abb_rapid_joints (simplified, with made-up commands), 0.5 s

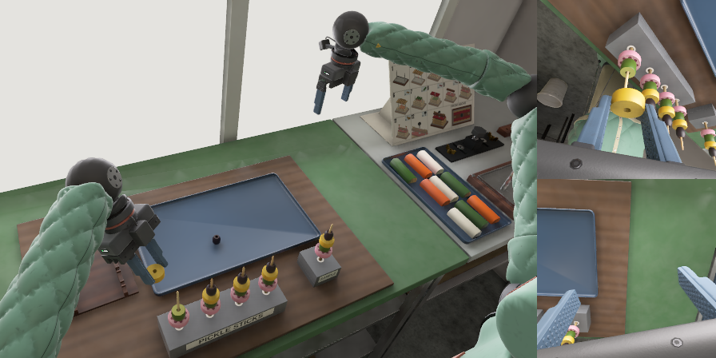R joints 131 50 -112 95 -64 98 -138, 762 -336 1198, 0 0 -100, 0 -100 0, 110. L joints 126 56 -114 104 138 -102 71, 645 308 1111, -46 -20 -87, 40 -92 0, 34. Torso joints 542. Base. Camera 208 533 1809, 48 -56 -67, -68 -72 12
T_ROB_R: MoveAbsJ [130.9,50.3,-112.1,95.0,-64.4,98.1,-138.5], v10, fine, tool0;
T_ROB_R: g_MoveTo 110.0;
T_ROB_L: MoveAbsJ [126.0,56.1,-114.5,104.2,138.1,-101.7,71.1], v10, fine, tool0;
T_ROB_L: g_MoveTo 34.3;
Set_torso [542.1];
Set_base [0.0,0.0,0.0];

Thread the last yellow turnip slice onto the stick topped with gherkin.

T_ROB_R: MoveAbsJ [130.8,50.4,-112.1,95.1,-64.4,98.0,-138.4], v10, fine, tool0;
T_ROB_L: MoveAbsJ [127.2,57.5,-114.6,109.1,138.9,-99.7,74.0], v80, fine, tool0;
T_ROB_L: g_MoveTo 30.0;
Set_torso [543.3];
